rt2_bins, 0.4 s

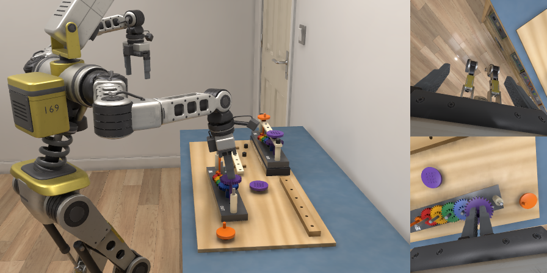R 206 -536 126, 13 -12 -98, -67 -75 0, 6. L 387 116 290, 0 0 -100, 0 -100 0, 110. Base. Camera -598 -1260 610, 66 67 -33, 71 -70 -1

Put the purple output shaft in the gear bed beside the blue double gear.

0 128 129 120 128 128 128 254 128 128 128 128 128 128 0 128 128 128
